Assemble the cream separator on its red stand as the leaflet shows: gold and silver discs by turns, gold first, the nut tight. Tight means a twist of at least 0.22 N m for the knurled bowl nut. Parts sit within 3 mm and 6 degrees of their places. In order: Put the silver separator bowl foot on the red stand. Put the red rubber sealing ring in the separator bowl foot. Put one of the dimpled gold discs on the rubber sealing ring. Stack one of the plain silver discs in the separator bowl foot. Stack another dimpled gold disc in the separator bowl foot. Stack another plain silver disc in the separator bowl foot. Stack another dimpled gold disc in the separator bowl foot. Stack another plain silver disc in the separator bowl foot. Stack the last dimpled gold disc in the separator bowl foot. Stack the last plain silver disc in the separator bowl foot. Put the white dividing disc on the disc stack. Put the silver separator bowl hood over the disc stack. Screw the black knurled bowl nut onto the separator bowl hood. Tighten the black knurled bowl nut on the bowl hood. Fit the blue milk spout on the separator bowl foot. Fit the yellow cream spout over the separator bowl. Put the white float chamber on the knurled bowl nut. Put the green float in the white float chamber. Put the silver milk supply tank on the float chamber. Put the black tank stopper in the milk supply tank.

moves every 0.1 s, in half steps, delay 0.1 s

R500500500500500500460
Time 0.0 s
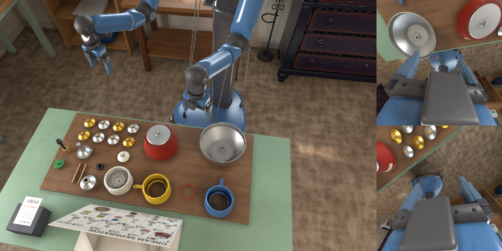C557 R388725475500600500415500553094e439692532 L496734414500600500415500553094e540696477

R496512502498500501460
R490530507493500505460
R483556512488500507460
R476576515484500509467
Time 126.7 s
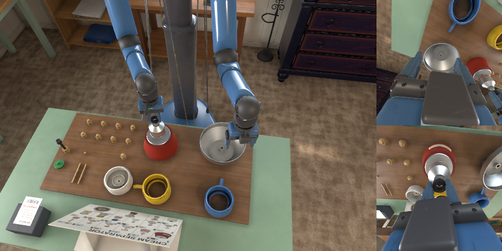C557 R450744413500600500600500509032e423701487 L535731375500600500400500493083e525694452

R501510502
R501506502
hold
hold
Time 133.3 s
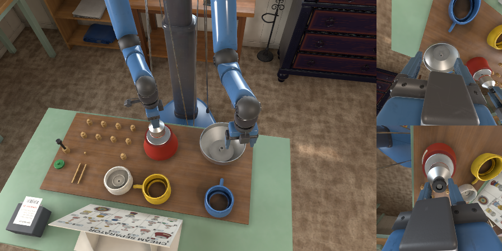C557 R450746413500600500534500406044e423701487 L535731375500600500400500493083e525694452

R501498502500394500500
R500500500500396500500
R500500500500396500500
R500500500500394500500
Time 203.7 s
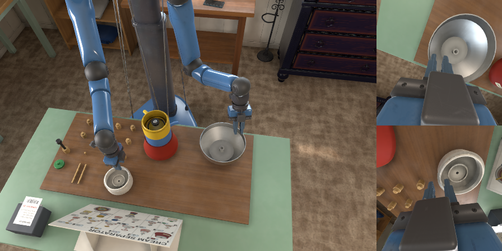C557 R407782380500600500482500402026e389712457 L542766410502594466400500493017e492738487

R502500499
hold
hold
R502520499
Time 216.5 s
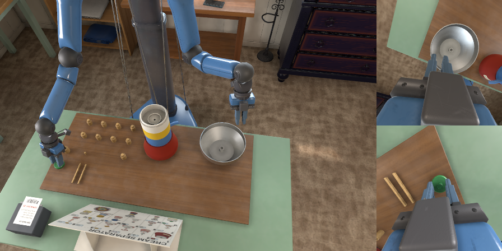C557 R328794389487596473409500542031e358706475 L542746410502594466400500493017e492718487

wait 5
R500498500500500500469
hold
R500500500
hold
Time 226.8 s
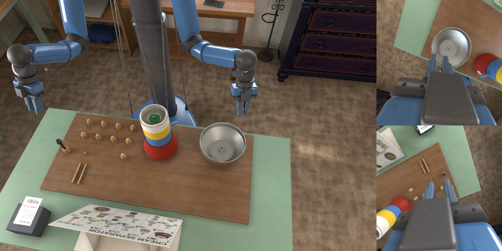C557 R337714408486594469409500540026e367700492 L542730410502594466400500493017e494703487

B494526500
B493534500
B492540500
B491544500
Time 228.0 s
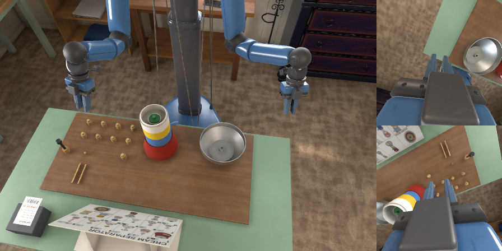C557 R386713409485594469409499541026e413700493 L591731411502594466400499493017e540703489

hold
hold
hold
hold
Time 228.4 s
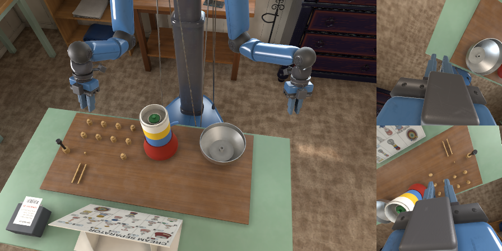C557 R388713409486594469409499541026e416700493 L593730411502594466400500493017e543703489

hold
hold
L482512499503502501525
L455526496504504500500
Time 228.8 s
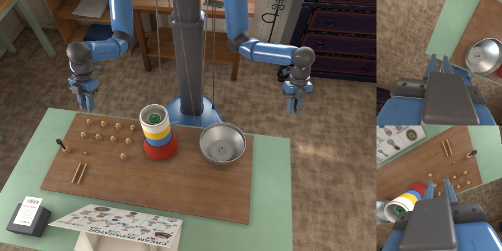C557 R388713409486594469409500540026e416700493 L593730411502594466400500493017e543703489

L429538492504508500500
L413546490506508499500
L409552492508508499500
L409554492507510501500
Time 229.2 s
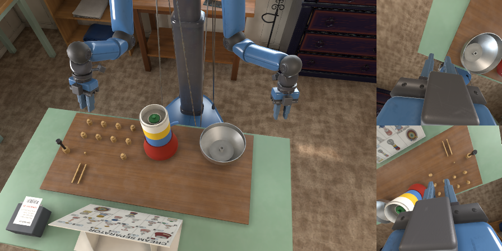C557 R388714409486594469409500541026e416700493 L579739409501595470400500498035e538704492

L411554491507510501500
L411552491507510501500
L408552490507510501500
L408554490506510499500
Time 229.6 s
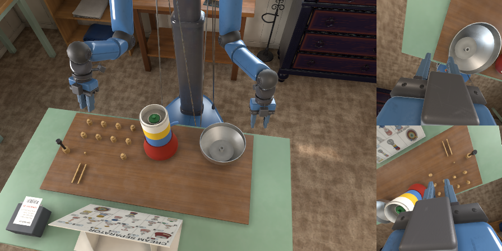C557 R388713409486594469409500541026e416700493 L559751407499597476400500505042e533705496

L408552490506510499500
L409552492507510501500
L415550491507508501500
L423544490507508501500
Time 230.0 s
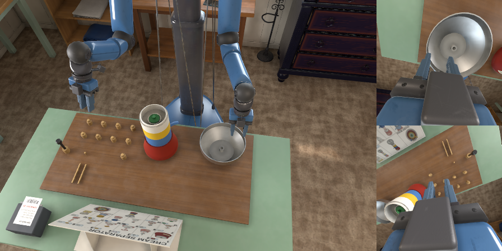C557 R388713409486594469409500541026e416700493 L538763405498598481401500513042e532705496

L445530494504506500500
L469516498503504501500
L486506497
hold
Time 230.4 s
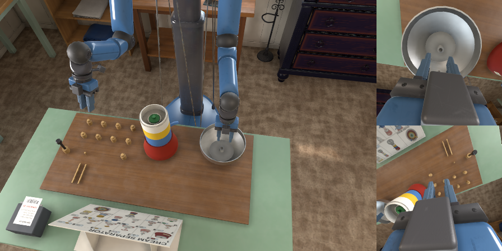C557 R388714409486594469409500540026e416700493 L526770404498599486401500517042e530705492

hold
hold
L499518498
L497540497
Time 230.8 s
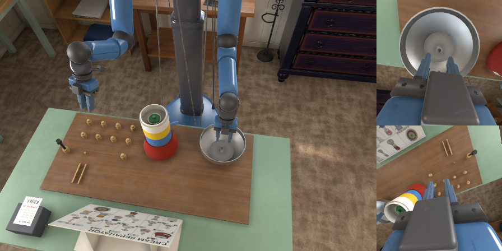C557 R388713409486594469409500540026e416700493 L525771403497599485402500517042e530704491

L496558500499500498500
L498572501
L500572500
L502562499
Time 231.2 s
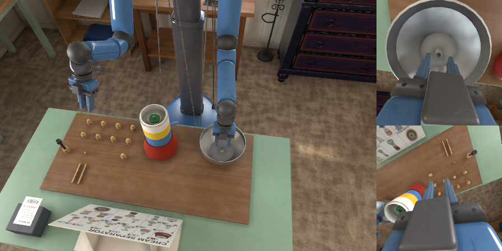C557 R388713409486594469409500541026e416700493 L524783403498599485402500517042e530704489

L501544502
L500524500
L500510500
hold
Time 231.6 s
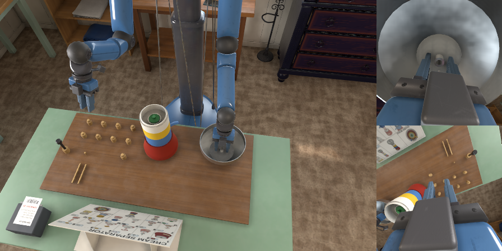C557 R388713409486594469409500540026e416700493 L524794403498599485402500517042e530703485

hold
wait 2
L498500501
hold
hold
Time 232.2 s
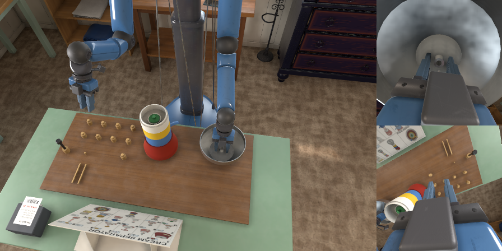C557 R388713409486594469409500540026e416700493 L524794403498599485402500517042e530703485

hold
L500498500500500500460
L500498500500500500460
L500500500500500500460
L500500500500500500465
hold
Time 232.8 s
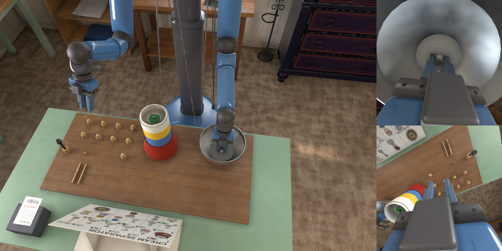C557 R388713409486594469409500540026e416700493 L524794403498599485402500517024e530703485

hold
L498488501
L498466501
L496438500
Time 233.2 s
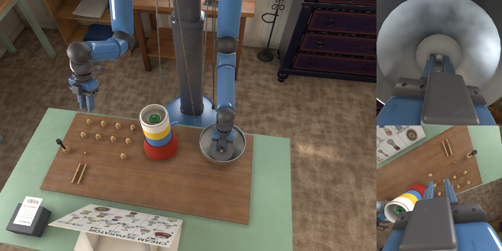C557 R388714409486594469409500541026e416700493 L524791403498599485402500517024e530704486

L491416500500502500500
L481402502500504500500
L469398503500506500500
L460404502500508500500
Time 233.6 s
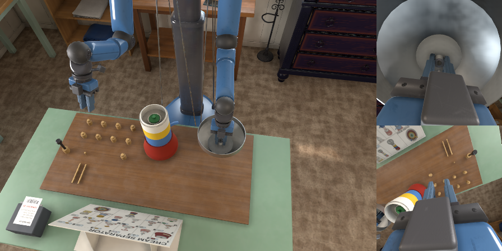C557 R388713409486594469409500541026e416700493 L521773403498599485402500519024e530704491

L455408502501510502500
L450408500501510502500
L447410499500510500500
L445412500500512500500
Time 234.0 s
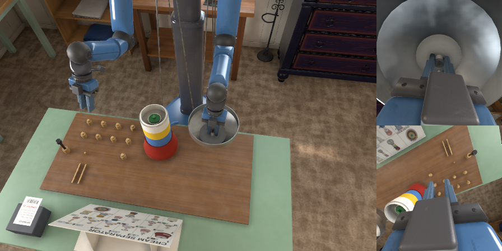C557 R388714409486594469409500541026e416700493 L511753404496599485404500526024e529704491

L443412499501512502500
L437414495501512502500
L433418492500512500500
L427424493500514500500
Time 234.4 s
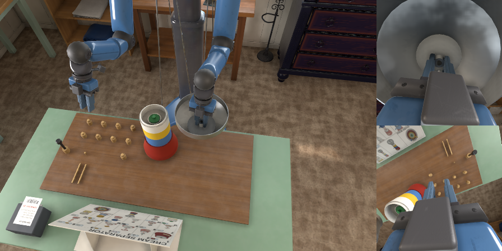C557 R388713409486594469409500541026e416700493 L498735403495599486406500535024e525703485

L418436497500516500500
L410454504500518500500
L404470516501520502500
L401486524501520502500
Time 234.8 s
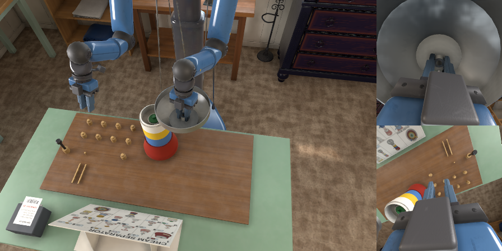C557 R388714409486594469409499541026e416700493 L479723403494599487411501547024e517700476

L404500529500520500500
L409506531498520501500
L414512533499518503500
L431512528501514502500
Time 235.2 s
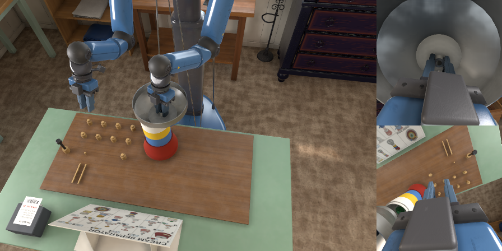C557 R388714409486594469409500541026e416700493 L458724410492599488420501560024e509698474

L458508518501508502500
L481504511500504500500
L493500503498502501500
hold
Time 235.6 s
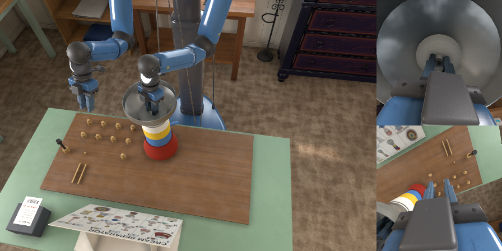C557 R388714409486594469409500541026e416700493 L450726413491599489423500564024e505697475

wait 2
L501496502
hold
L501500502
L501506502
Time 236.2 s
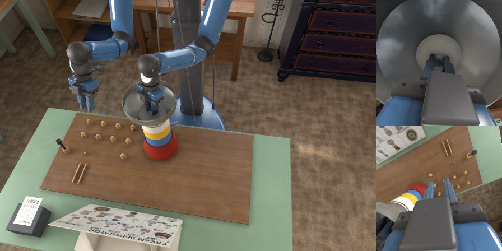C557 R388714409486594469409500541026e416700493 L450726413491599488423500564024e505697475

L501510502
L501510502
hold
L500500500
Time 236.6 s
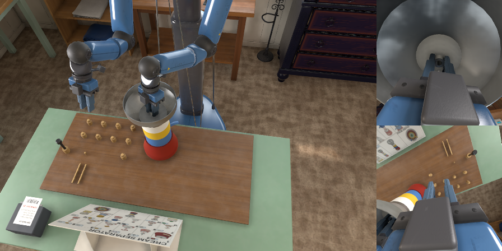C557 R388714409486594469409500540026e416700493 L450729413491599488423500564024e506697476

hold
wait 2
R501500502500500500518 L501498502500500500515
L501498502500500500512
hold
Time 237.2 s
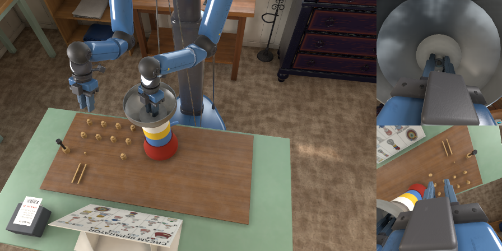C557 R388714409486594469409500540026e416700493 L450729413491599488423500564024e506697476

R500498500
hold
hold
R491508500498500501500 L500492500497500503500
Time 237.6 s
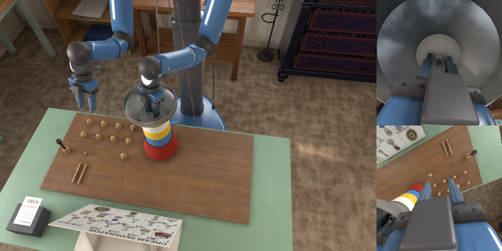C557 R388714409486594469409500540044e416700493 L450729413491599488423500564036e506697476

R475524498495500502500 L497474499491500508500
R455542498491500504500 L496454495484500514500
R438558499489502505500 L493434494476500519500
R429566496487502506500 L493424494473500523500
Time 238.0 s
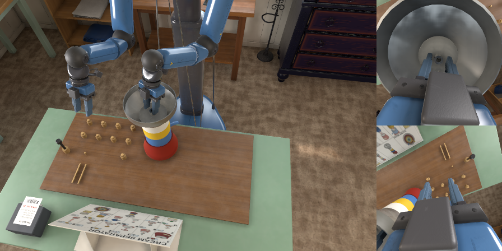C557 R380721408484592464409500541044e415701496 L449721412483596479423500564036e508698478

R424570496485500506500 L496422495471500524500
R424572496484500507500 L501420493473498523500
R423572494484500507500 L514416492478494519500
R423570494485502506500 L542430490485484511500
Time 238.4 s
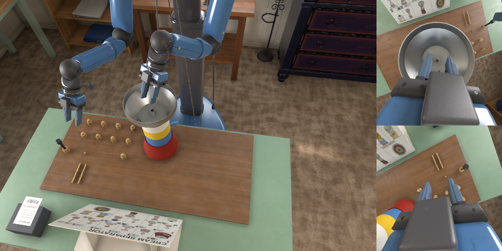C557 R364737407480587455409500541044e414702502 L449703411467585459422500563036e511701482

R423570494486502508500 L575458491492474506500
R424570496484500509500 L596488491495466504500
R424570496484502507500 L604514489496462502500
R426566495485502506500 L607528490496462502500
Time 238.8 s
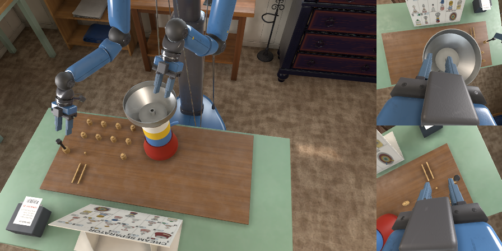C557 R347753406475580446409500542044e410702502 L466696409473581448411500545036e517702485

R430562496488500507500 L607538490496462502500
R444550496490502507500 L607542490496462500500
R464532498493502503500 L605542491495462498500
R480516500496500502500 L603540492496464500500
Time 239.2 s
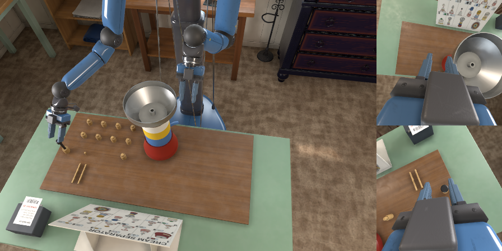C557 R333765405472574439410500543044e402699497 L490704407489579440402500518036e527705497

R494504501498500501500 L597540492496466500500
L579532496496472500500
L551520497497482499500
L525512498499490498500
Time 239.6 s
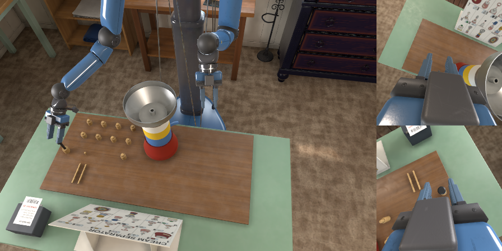C557 R332766405471573438409500542044e400698496 L509712406502577436400499495036e533705508

L508506499
hold
hold
hold
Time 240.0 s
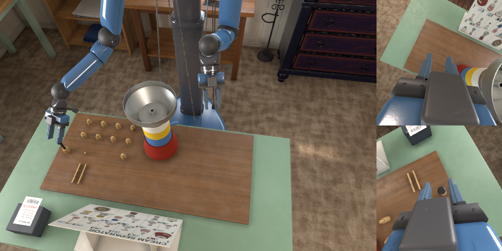C557 R331767405471573438409500542044e400698496 L511713405505577436400500493036e533705509

hold
hold
R498500501
hold
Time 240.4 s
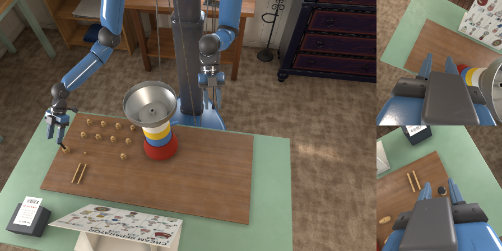C557 R332766405471573438409500542044e400698496 L511713405505577436400500493036e533705509

R498500501
hold
hold
R499512503
R498528501
